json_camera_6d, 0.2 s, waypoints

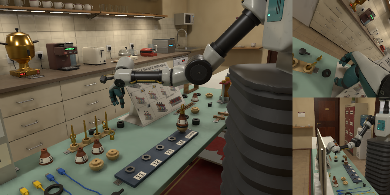R -135 32 1062, 15 91 37, -60 -22 77, 47, tips 15 16 124, 23 78 125, 6 78 125, -10 40 66, -21 39 59. Base. Camera 459, -3 -96 -29
{"arm": {"position": [-0.135, 0.032, 1.062], "rotation": [-0.788, 0.341, -0.513, -0.597, -0.217, 0.772], "gripper": 0.047, "thumb": [0.015, 0.016, 0.124], "index": [0.023, 0.078, 0.125], "middle": [0.006, 0.078, 0.125], "ring": [-0.010, 0.040, 0.066], "little": [-0.021, 0.039, 0.059]}, "base": [0.000, 0.000, 0.000]}

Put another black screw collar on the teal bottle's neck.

{"arm": {"position": [-0.134, 0.077, 1.076], "rotation": [-0.743, 0.380, -0.551, -0.649, -0.207, 0.732], "gripper": 0.047, "thumb": [0.015, 0.015, 0.124], "index": [0.023, 0.078, 0.125], "middle": [0.006, 0.077, 0.125], "ring": [-0.010, 0.040, 0.066], "little": [-0.021, 0.039, 0.058]}, "base": [0.000, 0.000, 0.000]}
